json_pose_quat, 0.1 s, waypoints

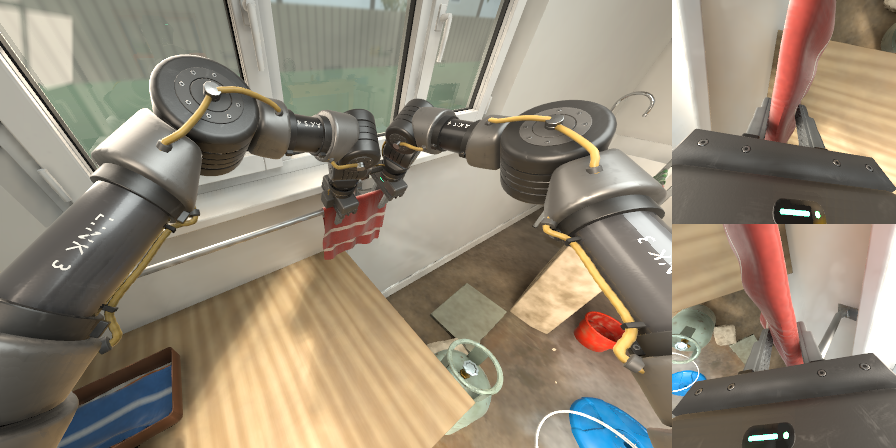R 749 -96 355, 35 15 -92, 78 50 38, 35. L 662 36 354, 35 15 -92, -78 -51 -38, 34. Base. Head 3 39. Camera 137 6 745, 78 4 -63, 5 -100 0
{"right": {"position": [0.749, -0.096, 0.355], "rotation": [0.121, 0.473, 0.859, 0.154], "gripper": 0.035}, "left": {"position": [0.662, 0.036, 0.354], "rotation": [0.153, -0.859, 0.473, -0.121], "gripper": 0.034}, "base": [0.000, 0.000, 0.000], "head": [0.051, 0.680]}

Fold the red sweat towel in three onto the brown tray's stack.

{"right": {"position": [0.746, -0.099, 0.353], "rotation": [0.121, 0.474, 0.859, 0.152], "gripper": 0.033}, "left": {"position": [0.660, 0.034, 0.353], "rotation": [0.153, -0.859, 0.474, -0.121], "gripper": 0.033}, "base": [0.000, 0.000, -0.001], "head": [0.048, 0.682]}
